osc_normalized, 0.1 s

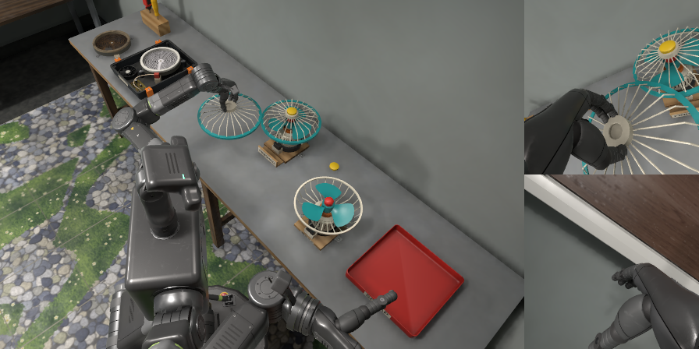R 397 -347 678, 99 3 12, 3 -100 3, 96, tips 15 -12 123, 21 106 124, 4 106 125, -13 107 122, -28 104 102. L 182 621 283, 0 0 -100, -58 -81 0, 43, tips 16 -17 124, 24 -76 126, 6 -75 125, -10 -43 56, -22 -41 51. Base. Camera 155 -478 1298, 9 59 -80, 99 -13 1

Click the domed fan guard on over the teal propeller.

[0.000, 0.000, 0.000, 0.000, 0.000, 0.000, -1.00, 0.000, 0.000, 0.000, 0.000, 0.000, 0.000, 0.000, 0.000, 0.000, 0.000, 0.000, 0.000, 0.000, 0.000, 0.000, 0.086, -0.116, 0.018, -0.004, 0.000, -0.050, 0.42, 0.000, 0.000, 0.000, 0.000, 0.000, 0.000, 0.000, 0.000, 0.000, 0.000, 0.000, 0.000, 0.000, 0.000, 0.000, 0.000, 0.000, 0.000]
